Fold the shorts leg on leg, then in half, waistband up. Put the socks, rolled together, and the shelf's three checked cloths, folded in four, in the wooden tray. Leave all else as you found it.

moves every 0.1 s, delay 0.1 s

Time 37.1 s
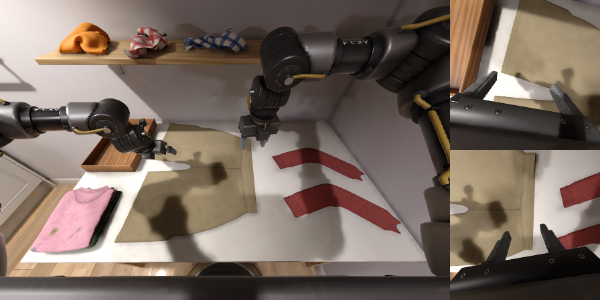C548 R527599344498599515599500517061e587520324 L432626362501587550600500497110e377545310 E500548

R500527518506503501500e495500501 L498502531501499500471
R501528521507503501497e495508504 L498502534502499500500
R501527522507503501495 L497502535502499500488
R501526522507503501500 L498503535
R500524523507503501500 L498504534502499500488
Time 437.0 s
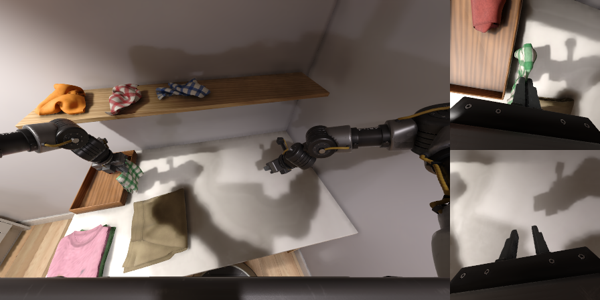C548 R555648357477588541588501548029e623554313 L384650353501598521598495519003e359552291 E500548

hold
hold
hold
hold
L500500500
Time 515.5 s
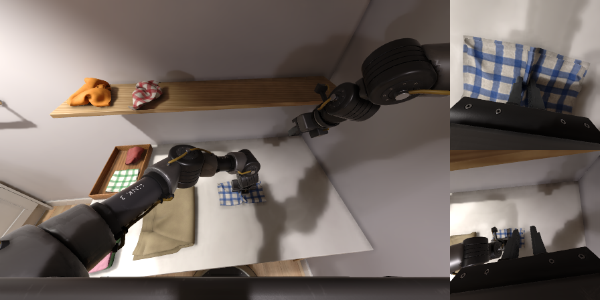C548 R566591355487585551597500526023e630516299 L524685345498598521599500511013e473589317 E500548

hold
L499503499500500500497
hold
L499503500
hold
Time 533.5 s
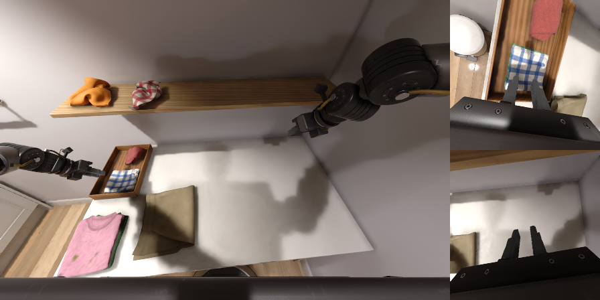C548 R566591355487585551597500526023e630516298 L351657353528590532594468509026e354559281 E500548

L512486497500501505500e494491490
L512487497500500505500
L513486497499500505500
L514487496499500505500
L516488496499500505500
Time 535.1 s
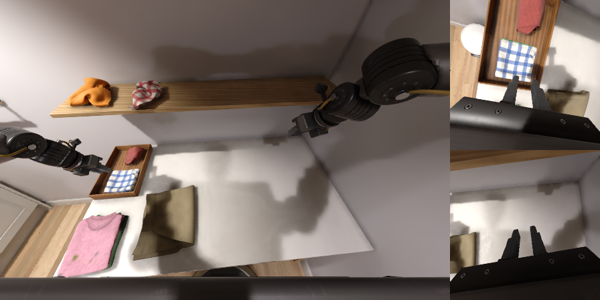C548 R566591355487585551597500526023e630516298 L366645349510595531599486509026e350551273 E500548

R498500501 L502500502 B500500505
R496500502500499500500 L502500503500501500500 B500500507
R495500502 L504500504 B500500509
R495500502500499500500 L506500505500501500500 B500500511
R496499502 L508500507500502500500 B500500512
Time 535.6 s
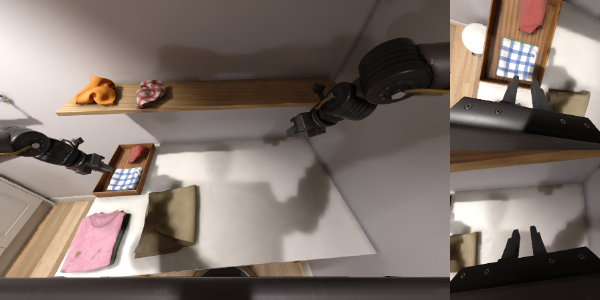C548 R564591356486585551596500527023e629516299 L368645351511595531599486508026e351551275 E500548

R497499501501499500500 L509500510500502500500 B500500514
R497500501 L511500511500502500500 B500500515
R496500501500499500500 L513500512500503500500 B500500517
R496500502 L514499514500503500500 B500500518
R496500501 L515499515500503500500 B500500520
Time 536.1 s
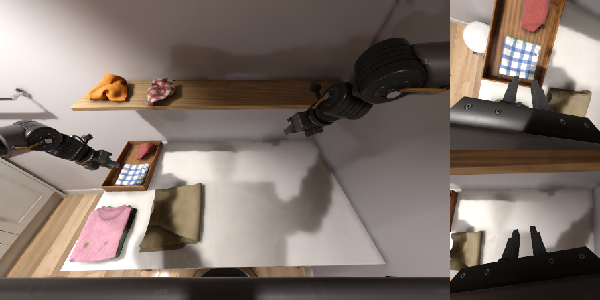C548 R562591357485585551596499528023e627516301 L374645357512595530599486502026e354551282 E500548

R497500501500499500500 L517500515500503500500 B500500521
R498500501 L519500516500504500500 B500500522
R498500501 L521500517500504500500 B500500522
L522499518500504500500 B500500523
R499500501 L523499518500505500500 B500500524
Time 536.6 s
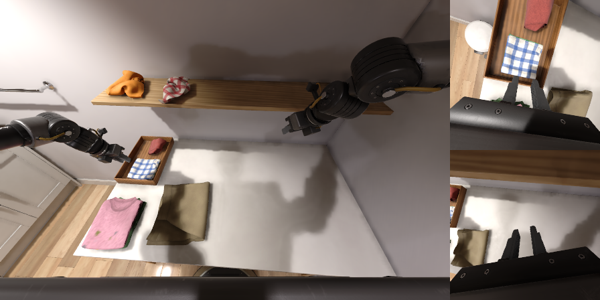C548 R560591357485585551596499529023e626516302 L385645366514595529599486495026e361551292 E500548

R498500501 L523500518500505500500e516498521 B500500524
R498500500500499500500 L524500518501505500500e517498520 B500500524
L525499518501504500500e518499519 B500500525
L526499517500504500500 B500500524
L526500517500505500500 B500500524
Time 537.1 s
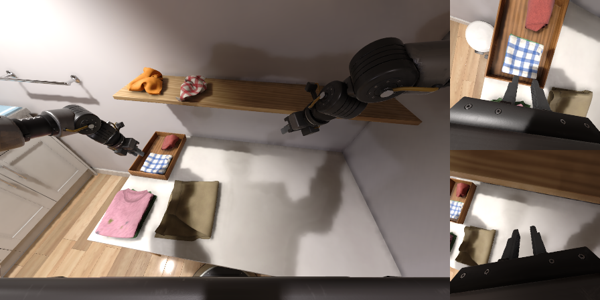C548 R560591357484585551595499530023e627516301 L397645375517595528598486488026e369551302 E500548

R501499500 L527500517500505500500 B500500524
L526500516500505500500 B500500523
R501500499 L526500515500505500500 B500500522
R502500499500501500500 L526500514500504500500 B500500521
R502500499 L526499513500504500500 B500500520
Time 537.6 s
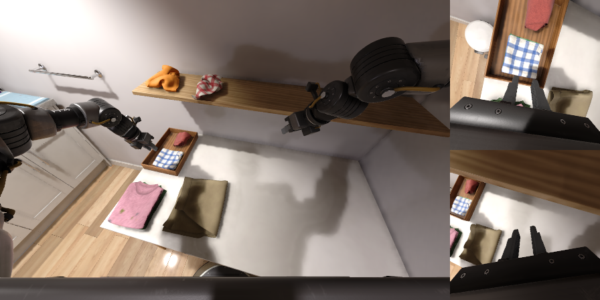C548 R560591357485585551596499529023e626516302 L412645384519595526597486478026e381552313 E500548

R502500499 L525499513501504500500 B500500519
R503500499 L524500512501504500500 B500500518
R503500499 L522500511500504500500 B500500516
R502499498500501500500 L521499510500504500500 B500500515
R503499498 L520500508500503500500 B500500514
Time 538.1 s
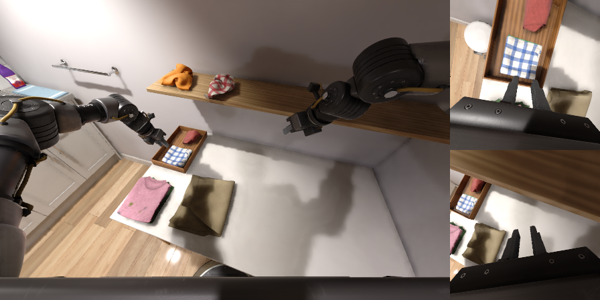C548 R562591357485585551596499529023e627516301 L425645391521595524595486471026e392553320 E500548

R503500498 L518500507500503500500 B500500511
R504500498500501500500 L516500507500503500500 B500500509
R504500498 L515499506 B500500508
R504500498 L512499504500502500500 B500500506
R504500498500501500500 L509499504 B500500504
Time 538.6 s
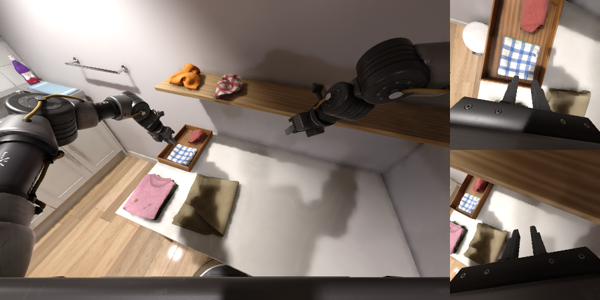C548 R564591356486585551596499527023e628516300 L433645394522595523593486466026e399554323 E500548

R504499498 L507500503500501500500
R504499498 L506500502
R504500498500501500500 L505500502500501500500
R503500499 L504500501
hold
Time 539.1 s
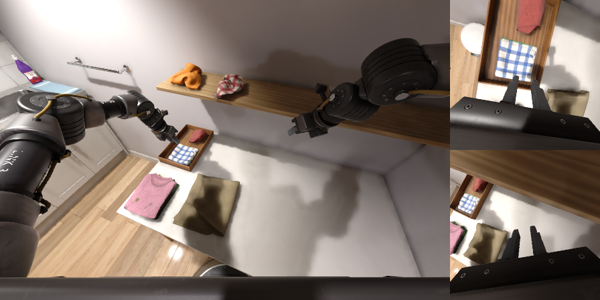C548 R565591355487585551597500526023e630517299 L436645395523595523593486465026e402554325 E500548

R500500500
hold
R500500499 L500499500
hold
hold
L501499499
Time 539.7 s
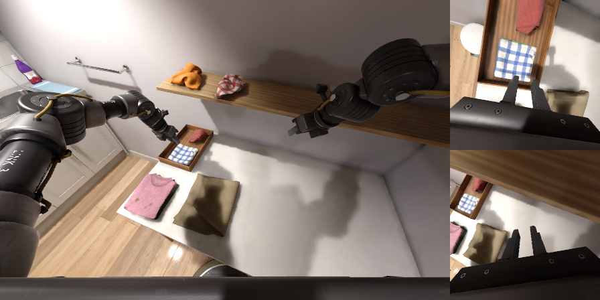C548 R566591355487585551597499526023e630517298 L437645395523595523593486465026e402554325 E500548

R498496499501500500500 L503494496503500500500
R497492499502500501500 L507486492506500500500
R495488498503499501500 L511478487509499501500
R494486497503499501500 L515472483511499501500
R494484498503499501500 L517470483511499501500
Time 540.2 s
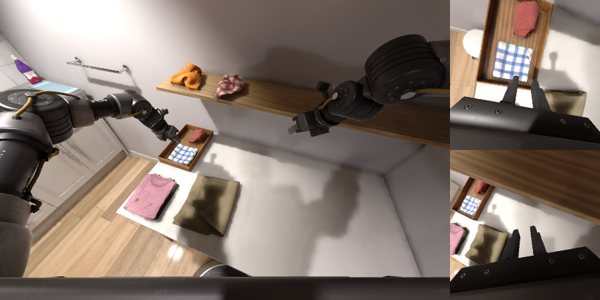C548 R565588354486583553597500526023e630515297 L440639392522593530593490464026e395550321 E500548

R494484500504499501500 L517471484511499501500
R494485501504499501500 L518470486512500501500
R494485501503499502500 L518470488511500500500
R495483502504499502500 L518469489510499498500
R496483502504500501500 L519468489511500497503
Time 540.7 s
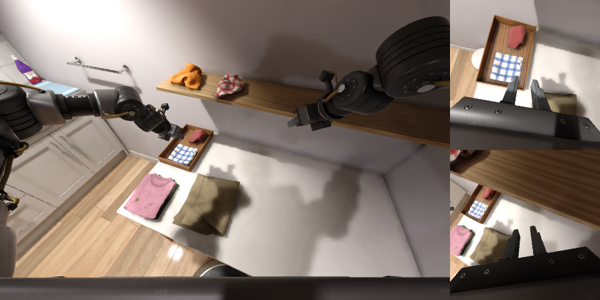C548 R561579354482579559596500528023e630512295 L450621384520583552593499464026e386541316 E500548

R496484503504500501500 L520468489511500497500e496486495
R496483504504499501500 L520468490510500496500e500484497
R497483504504499501500 L520468491509500496500
R497484504504499501500 L520467491510500496500
R496484505505500502500e499493496 L521466491510500496500
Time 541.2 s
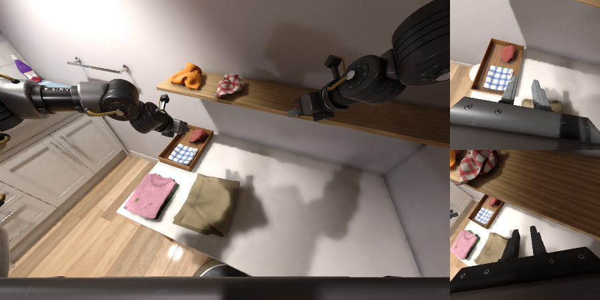C548 R559570356481574564596500529023e630509294 L459605379525571565594500465029e386535314 E500548

R495483506505500502500 L521467492510500496500
R494483508505499501500 L521467494511500496500
R493485510505498501500 L521469496511500496500
R490485516505497502500 L524468500511500496500
R489485521506497502500 L525469502511500496500
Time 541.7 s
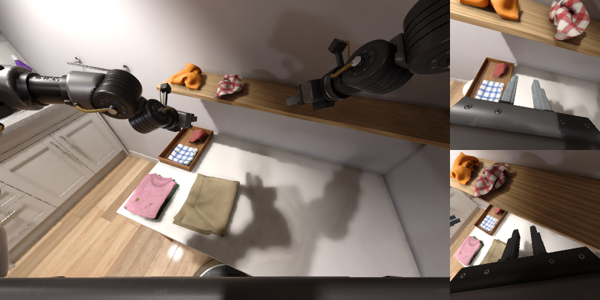C548 R556562360478568570595500531023e629507293 L471588375530555578594500465029e390529315 E500548

R488485526506497502500 L526469505511500496500e519487506
R487486528506497502500 L526470507511500496500e520488506
R488488524505498502500 L521476506509500497500
R491492517503499502500 L514484504506500498500
R495495508502499501500 L506491503503500499500
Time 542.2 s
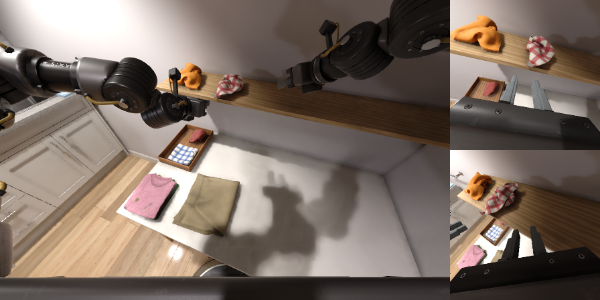C548 R550554373472560575594500535023e626508297 L484572377533537587593500465029e400523319 E500548

hold
R500500499 L500499499
hold
L501500500500501500500
R500500502 L501501501500503502500
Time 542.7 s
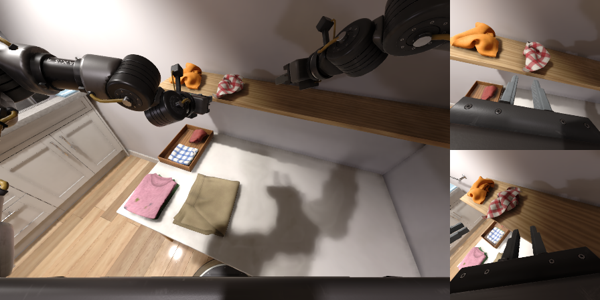C548 R549553375471559576593500536023e625509298 L486569378533534588593500464029e401522319 E500548

R499500505 L500500502501505505500
R497501507 L501499503501508508500
R497501509 L501499504501511510500
R497500510 L502499504502512511500
R497500509499500500500e494497504 L502499504502512511500
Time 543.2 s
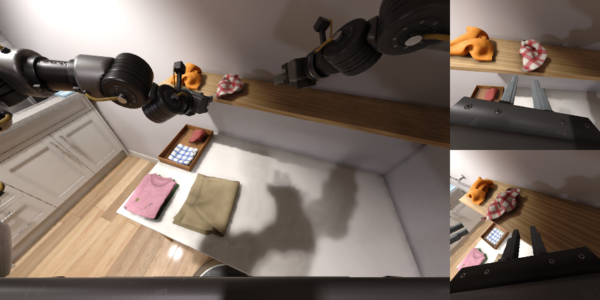C548 R548554378471559575593500536023e624510300 L486569379539537584588511454029e396524318 E500548

R498501509e494497504 L502499504501513511500
R498500509 L501499504501512510500
R497501509 L501499503502512510500
R497501509 L502499503502512511500
R498501509 L501500504501512511500
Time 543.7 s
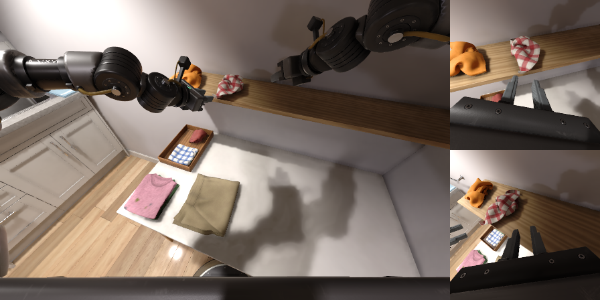C548 R547554383471559575593500536023e621510302 L487569381549544575571529436029e392525315 E500548

R498500510 L502500504501512511497
R498500509500500499500 L501499504501511511500
R498500509500500499503 L501499503501511511500
R498501509 L501499503501512511500
R498501510 L501500504502512511500e506490499
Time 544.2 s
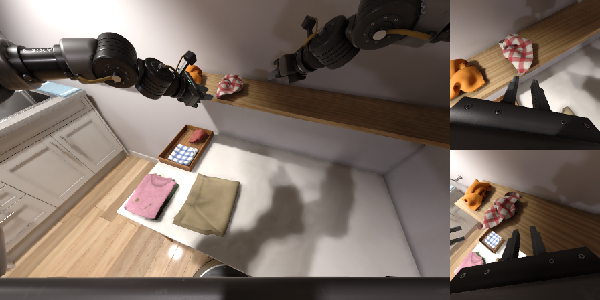C548 R545555388471560575593500536023e618510305 L488569384554553565548543424026e393522315 E500548

R497501510499500500500 L501500504502512511500
R497500509 L501499503501511511500
R497500509 L500499503501511511500
R498500509 L500499504501512511500
R498501509 L500500504501512511500
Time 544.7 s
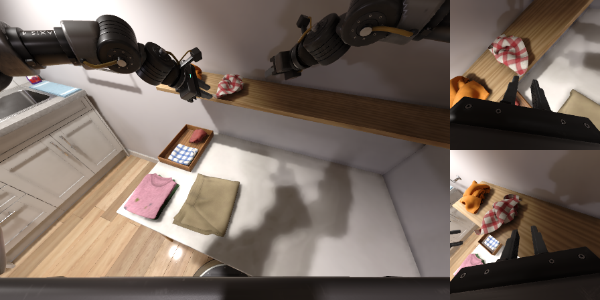C548 R544555394471561574593500536026e614511308 L488569386556564553518553417026e398516315 E500548

R498501509 L500500504501512511500
R498501510 L500500504502511511500
R497500509 L501500503502511511500
R497500509 L500500503501512511500
R498500509 L500499504501512510500
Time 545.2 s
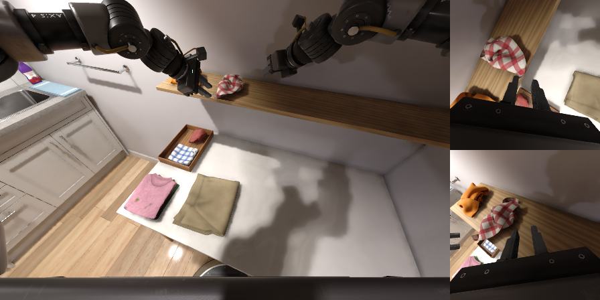C548 R542555399471561574593500536026e611512311 L488569388552574543488556418026e406511316 E500548

R498501509499500500500 L499499504501511510500
R498501510 L499499504502511511497
R497501509 L499499504502511511500
R497501508 L500499504501511511500
R498500507 L500499503501509509500
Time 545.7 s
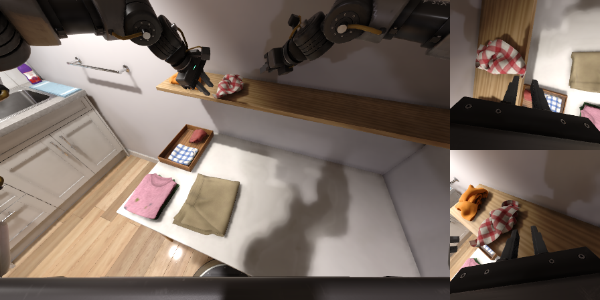C548 R541556404471562573593501536026e607513313 L488569390545583534460553425023e418506317 E500548

R500500505500501499500 L500500502501506506500
L499500501500503503500
R498499500500500500500 L499500500500501501500
hold
hold
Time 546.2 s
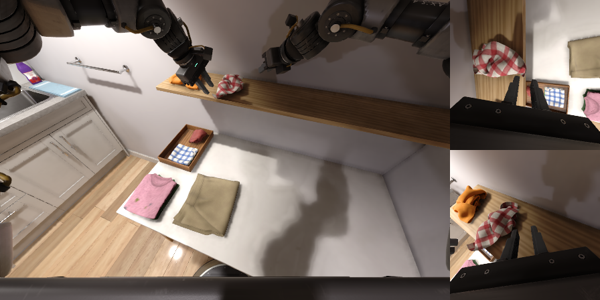C548 R541556406472562573593500536026e606513314 L488569391541586531450550430023e421504317 E500548

L502502501
L503505502
L503508503
L504509504
L504509504
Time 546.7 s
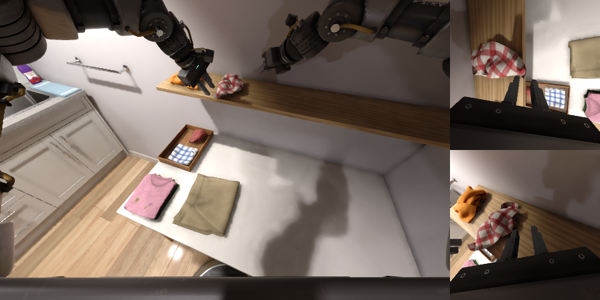C548 R541556406472562573593500536026e606513314 L489571392541586531450550429023e423506318 E500548

L505509503
L505510503
L505510504
L504510504
L504510504
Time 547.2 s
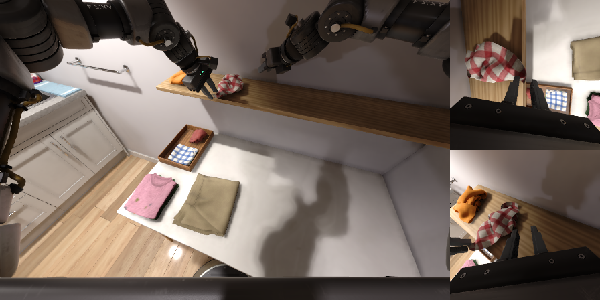C548 R541556406472562573593500536026e606513314 L492576394541586531450550429023e425510321 E500548

L503507503
L502505502
hold
hold
hold
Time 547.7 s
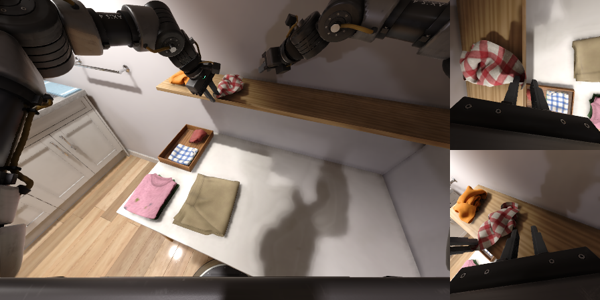C548 R541556406472562573593500536026e606513314 L493579395541586531450550429023e427511322 E500548

hold
L500500500500499501494
hold
L500499499500500500494
L500499499500500500494
hold
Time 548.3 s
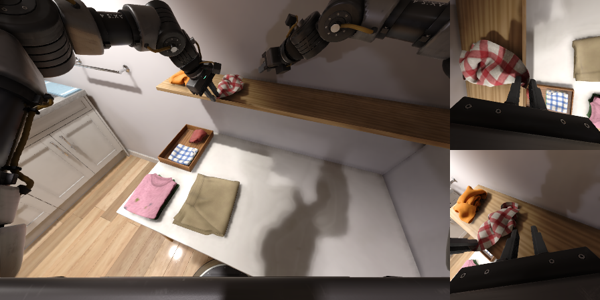C548 R541556406472562573593500536026e606513314 L493579395540586532450549429017e427511322 E500548

L500500500500500500494
hold
L500500500500500500496
hold
L500500500500500500497
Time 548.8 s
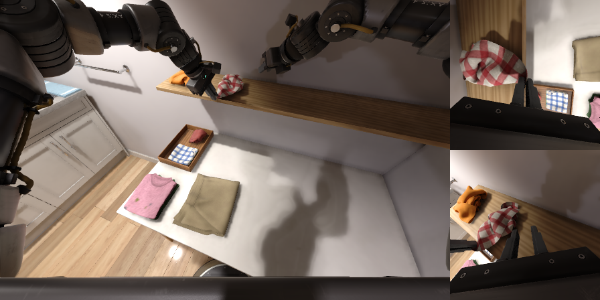C548 R541556406472562573593500536026e606513314 L493579395540586532450549429005e427511321 E500548

hold
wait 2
L500499499
L499496497500500500504
L498492495
L497490492
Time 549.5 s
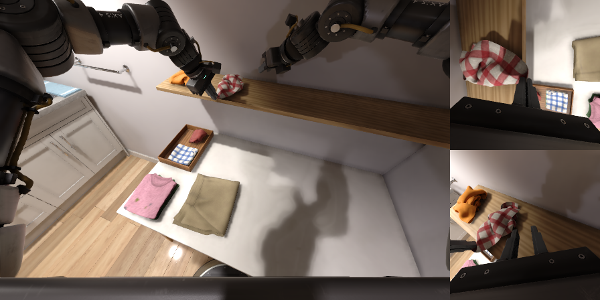C548 R541556406472562573593500536026e606513314 L493578395540586532450549429002e426510321 E500548

L496491490501501500500
L496493489502501499500
L496493489503500498500
L497495488504500498500
L497496486504500498500
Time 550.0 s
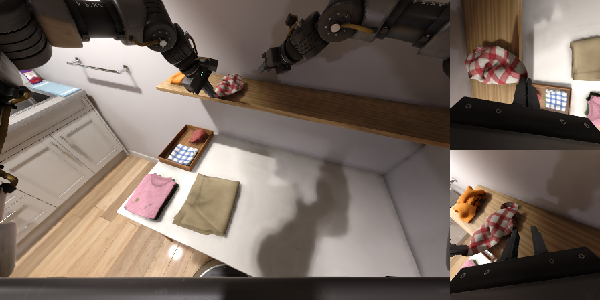C548 R541556406472562573593500536026e606513314 L491574389542584535450553431002e418507318 E500548

L498496486504500499500
L498495485504500499500
L498496484504500499500
L499497483503501498500
L499497483503501498500
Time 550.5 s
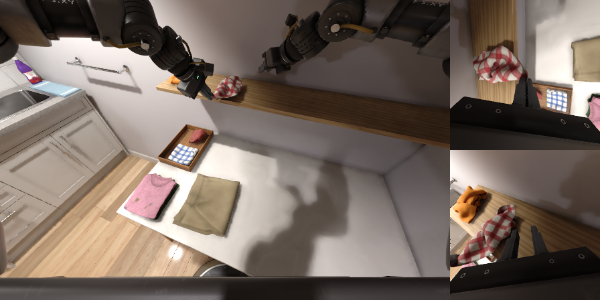C548 R541556406472562573593500536026e606513314 L490572382543581541452559435002e411505315 E500548

L498498483504500498500
L499498482504500499500e489494492
L499499481504500499500e490494492
L500499484503500499500
L500499489502500499500
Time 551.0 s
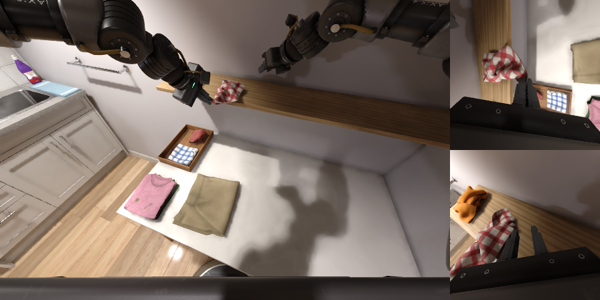C548 R541556406472562573593500536026e606513314 L489571372546576546453565440002e404502310 E500548

L500500494
hold
hold
hold
hold
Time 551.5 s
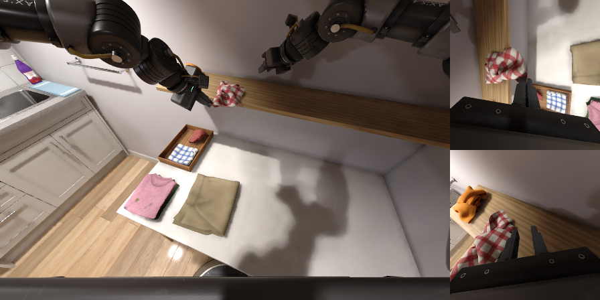C548 R541556406472562573593500536026e606513314 L489571370546575547454566441002e403502310 E500548

hold
R502499494501499500500 L500498499499500500500
R504500487501498500500e512497492 L500497497498500499500
R506500480501497501500 L501496495497499499500
R507500475501497501503 L501495493496499499500
R507500474501496500500 L501494493496500499500
